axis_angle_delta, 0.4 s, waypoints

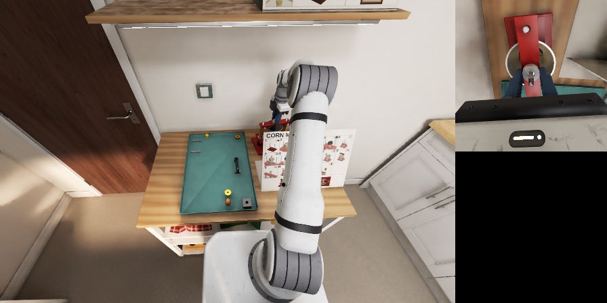R 705 -135 1056, 0 0 -100, -98 -20 0, 28. Base. Head -2 50. Camera 1 147 1638, 65 -2 -76, -4 -100 0

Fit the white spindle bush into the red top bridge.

position: 0.0 0.0 -0.3; gripper: 4.4
base: 0.0 0.0 0.0
